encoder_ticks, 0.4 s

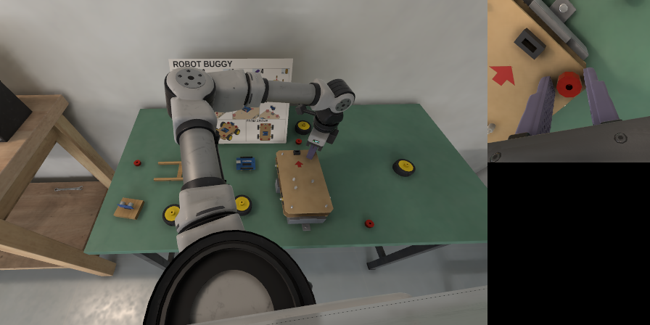R joints -14 98 101 102 85 79 41, 652 -297 79, 1 1 -100, 79 -61 0, 31. Torso joints 651. Base. Head -7 54. Camera 242 -9 633, 58 -7 -81, -13 -99 0
1893,3161,3195,3204,3012,2942,2511,31,651,0,0,2048,1964,2666

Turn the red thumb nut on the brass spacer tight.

1897,3182,3211,3206,2995,2922,1906,31,651,0,0,2048,1964,2666
